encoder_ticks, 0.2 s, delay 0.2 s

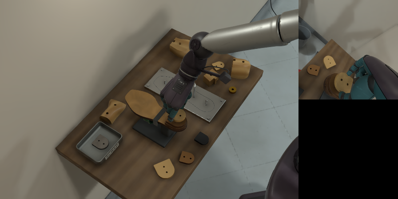R joints 33 25 38 103 29 52 -108, 486 97 168, 12 0 -99, 1 100 0, 28, tips 15 16 124, 15 73 125, 6 45 63, -10 42 56, -22 42 51. Torso joints 630. Camera 115 662 1158, 38 -45 -80, -81 -59 -5
2420,2331,2476,3225,2374,2640,824,28,15,16,124,15,73,125,6,45,63,-10,42,56,-22,42,51,630

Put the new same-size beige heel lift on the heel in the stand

2417,2348,2474,3233,2371,2619,813,12,16,27,123,16,62,123,6,45,63,-10,42,56,-22,42,51,630
